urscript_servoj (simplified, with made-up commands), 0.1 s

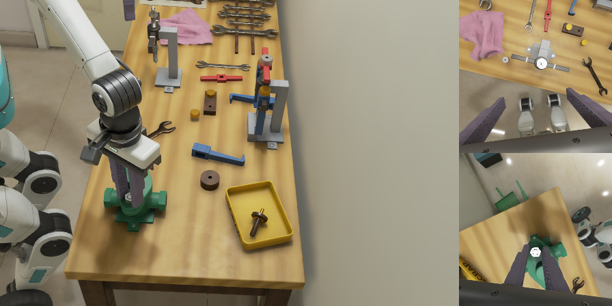R joints 150 1 128 109 28 54 -101, 331 -491 104, 0 0 -100, -58 81 0, 27. L joints 126 7 -97 72 125 -98 66, 441 -4 237, 0 0 -100, 0 -100 0, 128. Torso joints 287. Base. Camera 249 -1085 863, 30 62 -73, 93 -36 7
right: servoj([2.6171, 0.0214, 2.2389, 1.8941, 0.4871, 0.9470, -1.7572])
right: rq_move(201)
left: servoj([2.1945, 0.1184, -1.6991, 1.2558, 2.1759, -1.7160, 1.1443])
left: rq_move(0)
set_torso([0.287])
set_base([0.000, 0.000, 0.0000])

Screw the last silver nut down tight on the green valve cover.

right: servoj([2.6220, 0.0253, 2.2438, 1.8947, 0.4797, 0.9424, -2.2135])
